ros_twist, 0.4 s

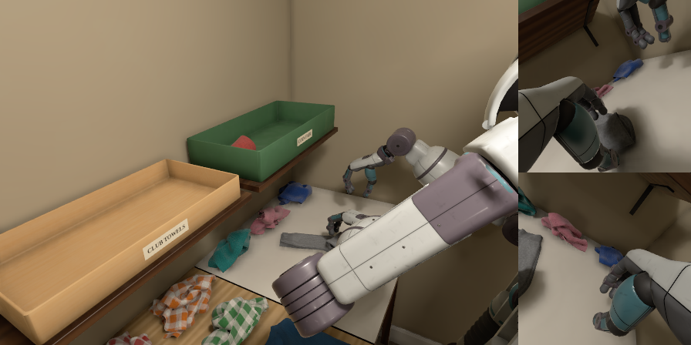R 500 -297 907, 5 0 -100, 100 0 5, 40, tips 21 28 153, 30 88 155, 6 88 155. L 453 -85 826, 40 -10 -91, -89 21 -41, 73, tips 21 -11 153, 30 -104 155, 6 -104 155. Base. Camera 81 824 1518, 57 -71 -41, -79 -61 -5

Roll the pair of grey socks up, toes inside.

right_twist: {linear: {x: 0.000, y: 0.000, z: 0.000}, angular: {x: 0.00, y: 0.00, z: 0.00}}
right_gripper: {position: 0.040}
right_thumb: {thumb_x: 0.000, thumb_y: 0.000, thumb_z: 0.000}
right_index: {index_x: 0.000, index_y: 0.000, index_z: 0.000}
right_middle: {middle_x: 0.000, middle_y: 0.000, middle_z: 0.000}
left_twist: {linear: {x: 0.010, y: -0.002, z: -0.020}, angular: {x: 0.00, y: 0.00, z: 0.00}}
left_gripper: {position: 0.062}
left_thumb: {thumb_x: 0.002, thumb_y: -0.020, thumb_z: 0.000}
left_index: {index_x: 0.000, index_y: 0.013, index_z: 0.000}
left_middle: {middle_x: 0.000, middle_y: 0.007, middle_z: 0.000}
cmd_vel: {linear: {x: 0.000, y: 0.000}, angular: {z: 0.000}}
